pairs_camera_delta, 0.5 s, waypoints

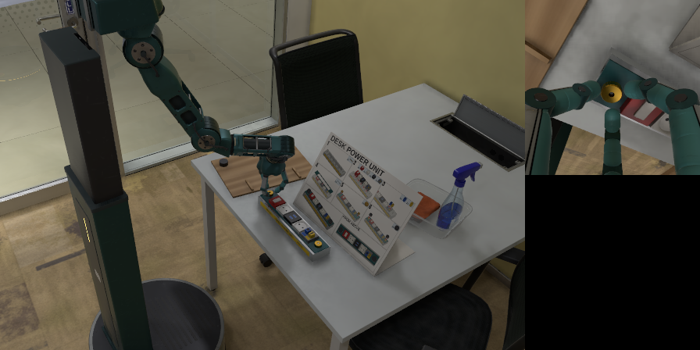R 28 52 1960, -2 78 63, 54 54 -65, 30, tips 0 -23 152, 20 12 152, -20 11 152. Base. Camera 1323, 2 -78 -62

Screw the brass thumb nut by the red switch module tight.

position x=+0 y=-3 z=-2 rotation rx=-0.2 ry=+0.0 rz=+0.0 grip=-14 thumb thumb_x=+0 thumb_y=+8 thumb_z=+1 index index_x=-7 index_y=-4 index_z=+1 middle middle_x=+7 middle_y=-4 middle_z=+1 | base forward=+0 left=+0 turn_left=+0.1
